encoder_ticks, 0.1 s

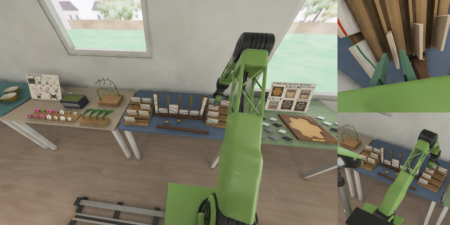R joints 10 51 92 0 37 -93, 927 -156 857, 0 0 -100, -99 13 0, 28. Torso joints 663. Base. Camera 22 204 1588, 71 8 -70, 11 -99 0
2164,2631,3093,2051,2468,993,28,663,0,0,2048

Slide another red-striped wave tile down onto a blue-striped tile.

2164,2640,3095,2051,2457,993,28,663,0,0,2048
